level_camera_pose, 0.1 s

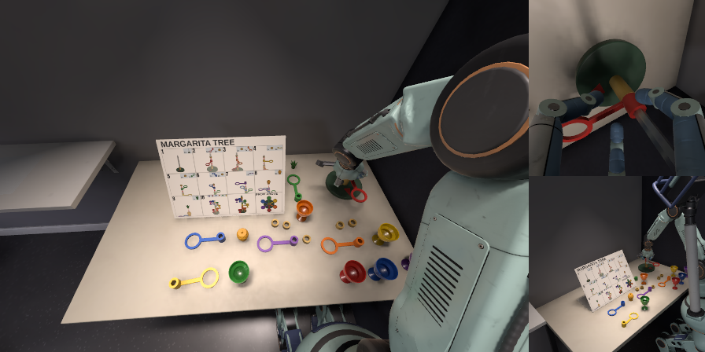R 312 560 443, 33 88 33, 63 -47 62, 47, tips 0 -27 147, 29 17 147, -29 17 147. Base. Camera 665, 0 79 62, 100 0 0
R578640361533588533563453562047t500500500i500500500m500500500 B500500500

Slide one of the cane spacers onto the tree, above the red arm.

R573638351527593526567462564047i500500501m499500500
